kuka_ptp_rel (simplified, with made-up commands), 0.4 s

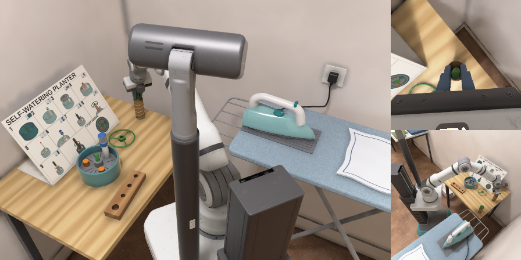R joints -3 49 78 0 33 0, 778 36 124, 34 2 -94, 5 -100 0, 18. Torso joints 481. Base. Camera -537 329 1107, 68 -29 -67, -40 -91 -1

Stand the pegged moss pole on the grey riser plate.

PTP_REL {A1 0.00, A2 -0.47, A3 -0.10, A4 0.00, A5 0.55, A6 0.01}
GRIP(0.1)
